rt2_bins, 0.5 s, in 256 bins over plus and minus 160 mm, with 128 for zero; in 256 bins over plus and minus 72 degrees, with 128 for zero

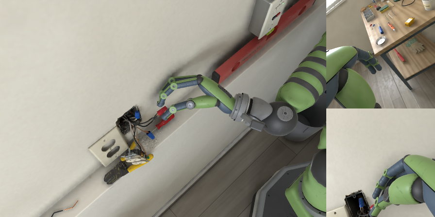R 361 -609 114, 84 -47 -28, -27 -81 52, 16, tips 15 26 146, 23 57 144, 6 57 144. L 518 -53 126, 0 0 -100, -100 0 0, 118, tips 15 27 141, 23 -110 144, 6 -110 144. Camera 528 -375 688, -25 -37 -89, -75 66 -6

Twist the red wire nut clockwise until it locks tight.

0 127 128 127 76 142 148 220 128 128 128 128 128 128 128 128 128 128 128 128 128 128 128 0 128 128 128 128 128 128 128 128 128
